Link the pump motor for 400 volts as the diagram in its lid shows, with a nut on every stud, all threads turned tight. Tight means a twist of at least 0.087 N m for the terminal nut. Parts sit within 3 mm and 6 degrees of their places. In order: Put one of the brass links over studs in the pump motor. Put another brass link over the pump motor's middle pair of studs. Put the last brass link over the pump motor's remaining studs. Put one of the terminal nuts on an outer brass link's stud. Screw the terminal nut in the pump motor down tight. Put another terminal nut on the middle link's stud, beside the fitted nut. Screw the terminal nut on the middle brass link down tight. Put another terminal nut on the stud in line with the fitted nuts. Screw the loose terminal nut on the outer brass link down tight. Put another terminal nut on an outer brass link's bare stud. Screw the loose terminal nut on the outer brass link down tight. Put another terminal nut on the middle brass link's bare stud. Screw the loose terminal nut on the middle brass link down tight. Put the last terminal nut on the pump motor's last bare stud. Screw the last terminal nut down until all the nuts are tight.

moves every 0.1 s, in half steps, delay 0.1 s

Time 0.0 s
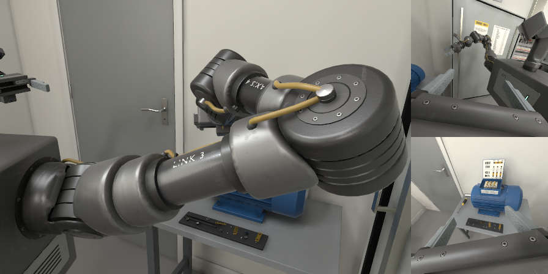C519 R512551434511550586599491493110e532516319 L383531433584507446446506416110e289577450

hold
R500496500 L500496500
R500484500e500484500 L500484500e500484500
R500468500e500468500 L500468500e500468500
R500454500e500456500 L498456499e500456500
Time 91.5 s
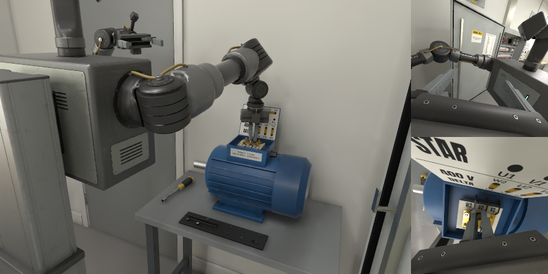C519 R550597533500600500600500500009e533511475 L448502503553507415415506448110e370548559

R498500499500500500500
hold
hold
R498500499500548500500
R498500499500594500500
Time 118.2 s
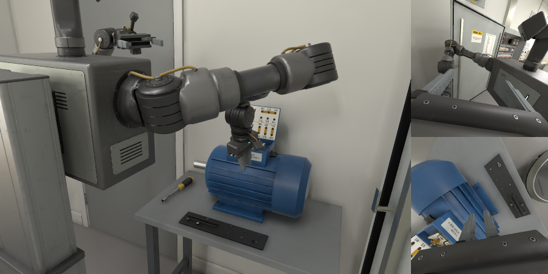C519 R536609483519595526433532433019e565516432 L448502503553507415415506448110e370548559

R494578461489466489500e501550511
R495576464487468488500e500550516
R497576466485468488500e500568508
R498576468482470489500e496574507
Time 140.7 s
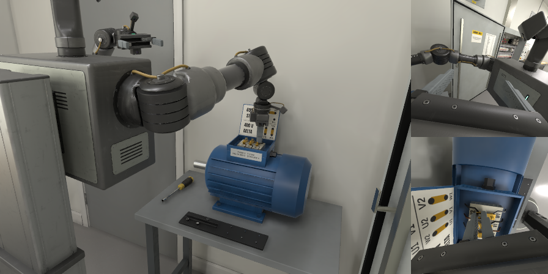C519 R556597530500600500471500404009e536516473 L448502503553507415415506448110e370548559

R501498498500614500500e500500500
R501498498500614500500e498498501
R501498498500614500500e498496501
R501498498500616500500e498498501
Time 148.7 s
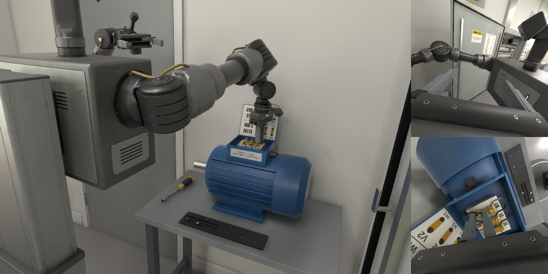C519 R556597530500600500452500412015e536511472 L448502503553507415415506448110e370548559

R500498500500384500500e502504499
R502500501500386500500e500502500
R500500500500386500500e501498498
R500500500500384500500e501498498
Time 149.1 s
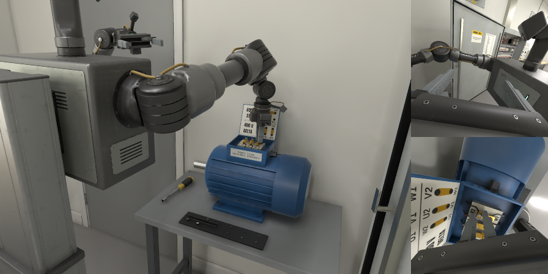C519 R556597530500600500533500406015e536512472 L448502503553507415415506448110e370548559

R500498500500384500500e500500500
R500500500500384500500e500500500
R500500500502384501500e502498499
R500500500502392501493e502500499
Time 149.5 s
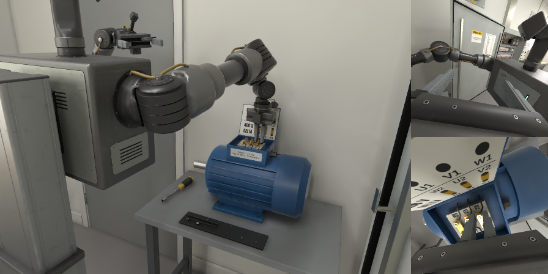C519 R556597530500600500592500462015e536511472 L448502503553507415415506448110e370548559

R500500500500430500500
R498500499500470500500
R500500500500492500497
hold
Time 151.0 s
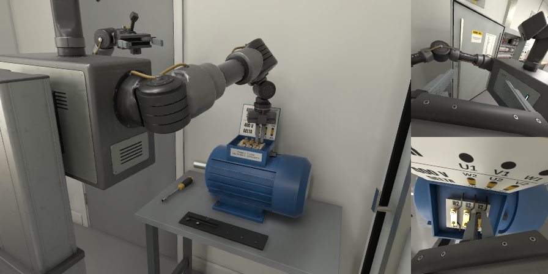C519 R556597530500600500600500490009e536512472 L448502503553507415415506448110e370548559

R500502500500614500500
R500502500500616500500
R500502500500618500500e499508502
R500502500500616500500
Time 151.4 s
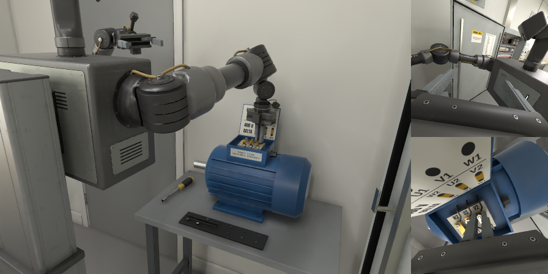C519 R556597530500600500553500415009e536516473 L448502503553507415415506448110e370548559

R500502500500616500500e500500500
R500502500499616502500e500498500
R500502500500616500500e498496501
R501502498500614500500
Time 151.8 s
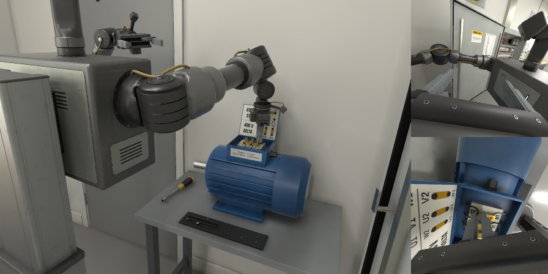C519 R556597530500600500482500402009e536515473 L447502503553507415415506448110e370548559

R501500498500616500500e500502500
R501500498499616502500e498496501
R501500498500616500500e498496501
R501500498500616500500e500500500
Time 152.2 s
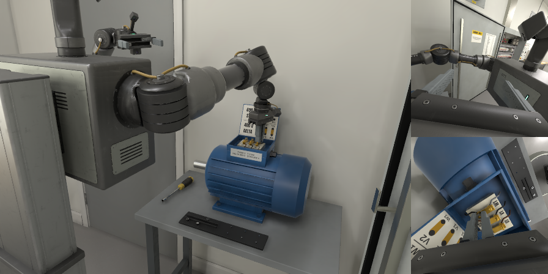C519 R556597530500600500415500447009e536515473 L448502503553507415415506448110e370548559

R499500498500614500500e500502500
R499500498499616502500e500500500
R499500498499616502500e500500500
R499500498500614500500e497504503
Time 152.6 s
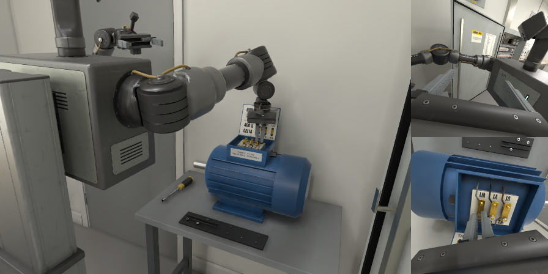C519 R556597531500600500404500528009e536516473 L448502503553507415415506448110e370548559

R499500498498616499500
R499500498499610502506e499512502
R499500498499572502500
R499500498500522500500
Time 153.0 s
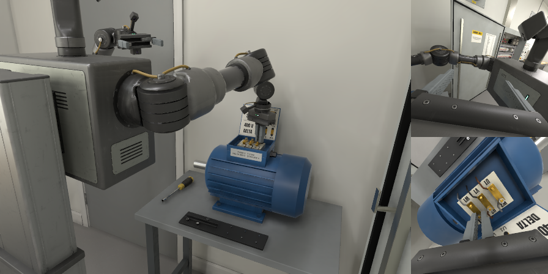C519 R556597530500600500452500588009e536518473 L448502503553507415415506448110e370548559

R498500499500462500500
R500498500500416500500
R500500500500392500500
R500500500500388500500
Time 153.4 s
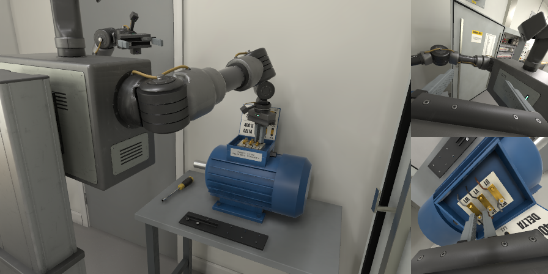C519 R556597530500600500425500566015e536516473 L448502503553507415415506448110e370548559

R498500499500390500500e499474496
R498498499500390500500
R501498498500390500500e501492498
R500500500500388500500
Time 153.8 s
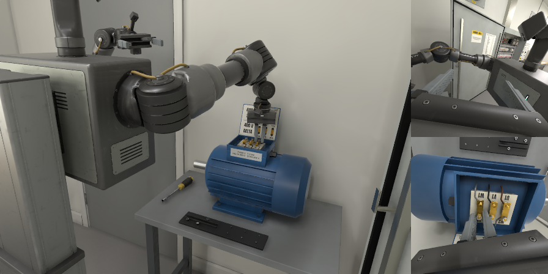C519 R556597530500600500400500492015e536512472 L448502503553507415415506448110e370548559

R502500501502388501500e502500499
R500500500500390500500e503500497
R501500498500390500500e500502500
R500500500500388500500e500502500
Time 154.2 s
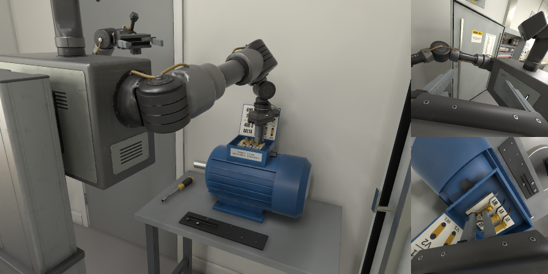C519 R556597530500600500437500423015e536512472 L448502503553507415415506448110e370548559

R500498500500390500500e500500500
R500500500500390500500e500500500
R500500500500388500500e500502500
R500500500502388501500e502502499
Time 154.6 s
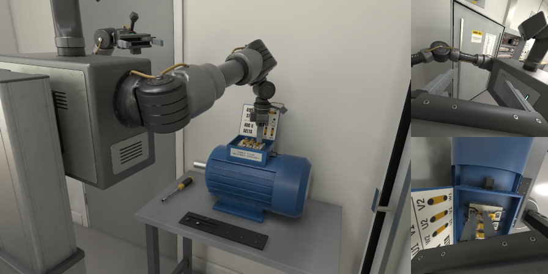C519 R556597530500600500512500401015e536512472 L448502503553507415415506448110e370548559

R500500500502390501500
R500498500500390500500e498498501
R500498500501388498500e499504502
R500500500500388500500
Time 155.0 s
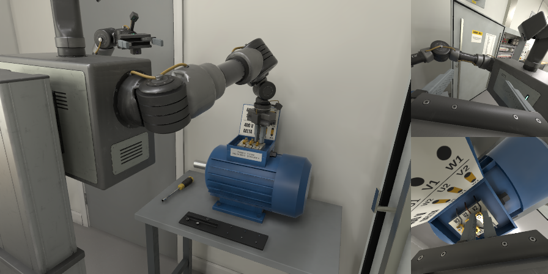C519 R556597530500600500580500440015e536512472 L448502503553507415415506448110e370548559

R500500500500390500500e503500497
R500500500500390500500e502506499
R501500498500388500500
R500500500500388500500e500500500
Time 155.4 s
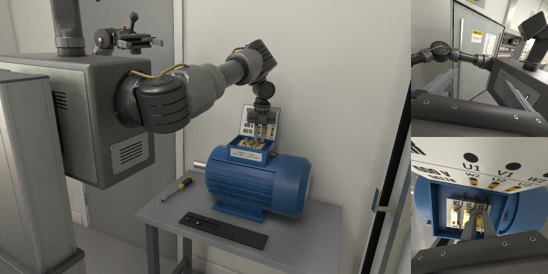C519 R556597530500600500597500526015e536511472 L448502503553507415415506448110e370548559

R500498500500390500500e502504499
R501500498500396500485
R500500500500432500500
R498500499500470500500
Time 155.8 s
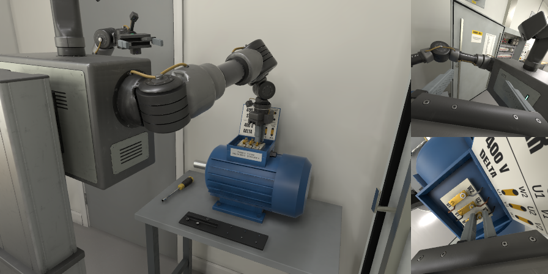C519 R556597530500600500561500579015e536511472 L448502503553507415415506448110e370548559

hold
hold
R498500499500500500500
hold
hold
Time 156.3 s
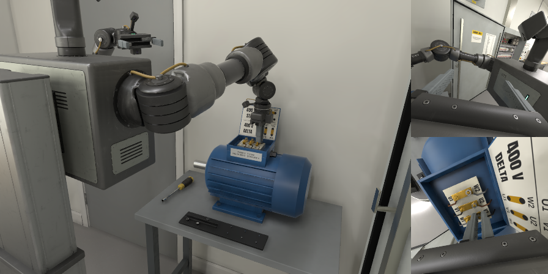C519 R556597530500600500556500583009e536510472 L448502503553507415415506448110e370548559

R498500499500544500500
R498500499499588502500
R498500499499610502500
R498500499500612500500
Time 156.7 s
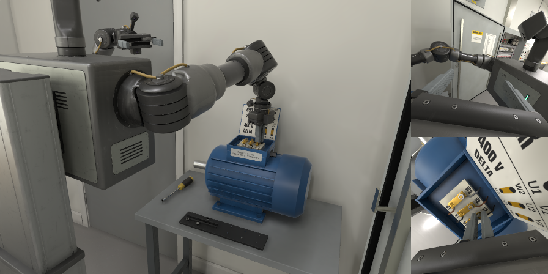C519 R556597530500600500589500546009e536513473 L448502503553507415415506448110e370548559

R498500499500612500500
R498500499500612500500e499508502
R498500499500610500500e500500500
R498500499500610500500e500502500
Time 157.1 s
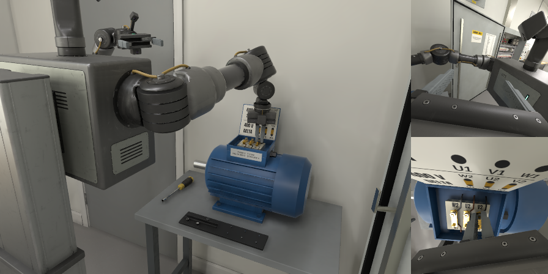C519 R556597530500600500595500468009e536515473 L448502503553507415415506448110e370548559

R498500499500612500500e500502500
R498500499499612502500e500500500
R498500499499610502500e500500500
R498500499500610500500e500500500
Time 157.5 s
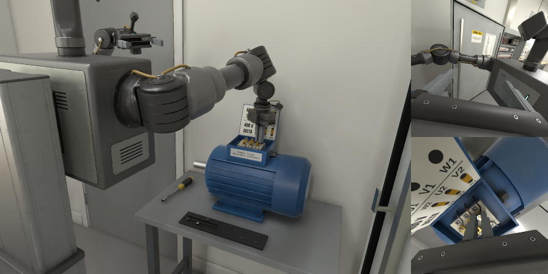C519 R556597530500600500543500410009e536516473 L448502503553507415415506448110e370548559

R498500499500610500500e500500500
R498498499500610500500e500500500
R498498499500610500500e500500500
R498498499500610500500e500500500
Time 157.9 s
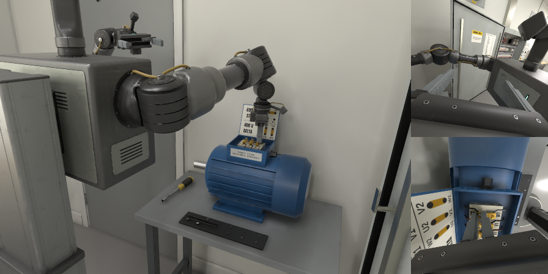C519 R556597530500600500465500406009e536516473 L448502503553507415415506448110e370548559

R498498499500610500500e500500500
R498498499500610500500e500500500
R498498499500610500500e500500500
R498498499500610500500e500500500
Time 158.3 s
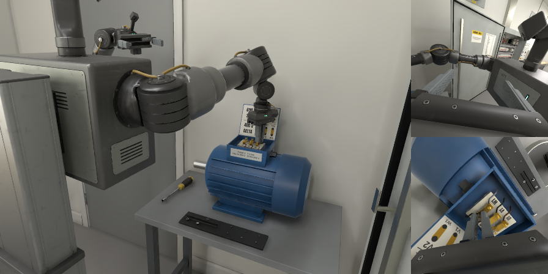C519 R556597530500600500409500460009e536516473 L448502503553507415415506448110e370548559

R498498499500610500500e503496497
R498498499500608500500
R499498498500588500500e503496497
R498498499500564500500
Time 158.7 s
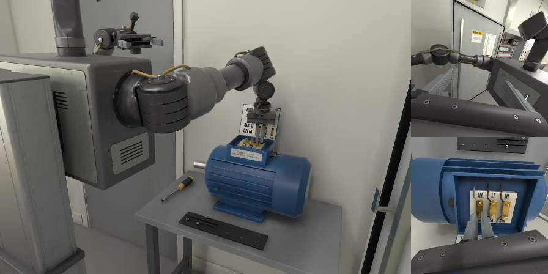C519 R556597530500600500405500531009e536516473 L448502503553507415415506448110e370548559

R499498498500536500500
hold
R500500500500500500500
hold
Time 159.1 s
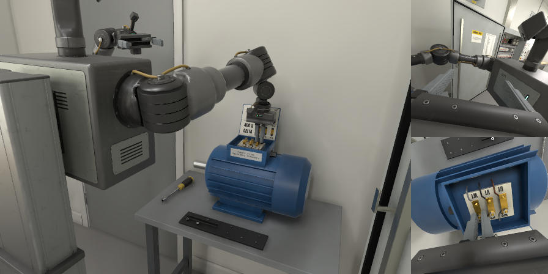C519 R556597530500600500411500545009e536516473 L448502503553507415415506448110e370548559

hold
hold
hold
R500500500500500500510
R500500500500500500506
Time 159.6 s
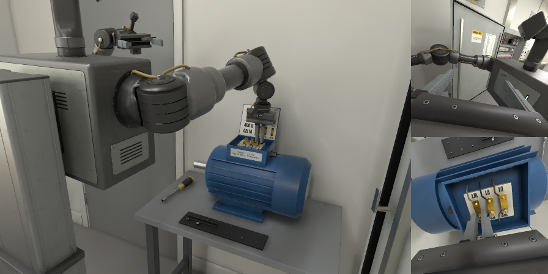C519 R556597530500600500410500545010e536516473 L448502503553507415415506448110e370548559

hold
hold
R500498500
R497484497
